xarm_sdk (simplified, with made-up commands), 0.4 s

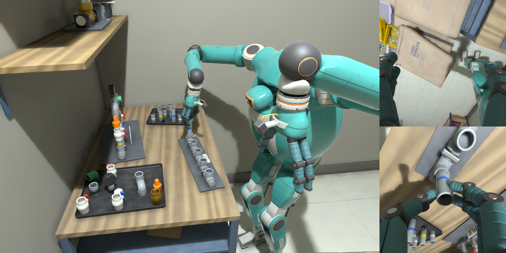R 378 -233 135, 13 -9 -99, 86 50 6, 17, tips 0 -17 143, 12 17 146, -12 18 146. L 428 467 377, 0 0 -100, 0 -100 0, 126, tips 0 75 145, 12 -74 147, -12 -74 147. Base. Camera 782 833 745, -31 -82 -49, -93 37 -3
right.set_servo_cartesian([377.5, -233.5, 135.5, 176.3, 8.2, 119.7])
right.set_gripper_position(114)
right.move_thumb(0.0, -16.6, 143.5)
right.move_index(11.5, 16.9, 145.8)
right.move_middle(-11.5, 18.1, 146.1)
left.set_servo_cartesian([427.6, 467.4, 376.8, 179.8, 0.0, 0.1])
left.set_gripper_position(850)
left.move_thumb(0.0, 75.1, 145.4)
left.move_index(11.5, -74.1, 146.5)
left.move_middle(-11.5, -74.1, 146.5)
base.move(0.0, 0.0, 0.0)

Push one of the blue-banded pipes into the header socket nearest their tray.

right.set_servo_cartesian([377.2, -234.7, 144.7, 176.5, 8.2, 119.7])
right.set_gripper_position(249)
right.move_thumb(0.0, -27.6, 144.5)
right.move_index(11.5, 28.0, 145.7)
right.move_middle(-11.5, 27.9, 146.1)
left.set_servo_cartesian([427.6, 467.2, 377.5, 179.8, -0.1, 0.1])
base.move(-0.2, 0.0, 0.0)
